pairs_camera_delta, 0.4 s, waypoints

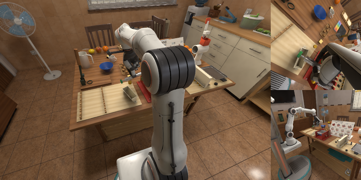R -12 -87 777, 34 88 33, -19 -27 94, 8, tips 24 46 154, 25 86 156, 9 64 89, -15 61 80, -32 59 72. Base. Head -18 46. Camera 675, 0 -70 -72

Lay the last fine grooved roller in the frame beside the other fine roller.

position x=+120 y=-50 z=+70 rotation rx=-11.3 ry=-3.3 rz=+5.2 grip=-8 thumb thumb_x=+1 thumb_y=+11 thumb_z=-4 index index_x=+2 index_y=-10 index_z=-5 middle middle_x=+0 middle_y=+0 middle_z=+0 ring ring_x=+0 ring_y=+0 ring_z=+0 little little_x=+1 little_y=+0 little_z=+0 | base forward=+0 left=+0 turn_left=+0.0 | head pan=+0.1 tilt=+0.0
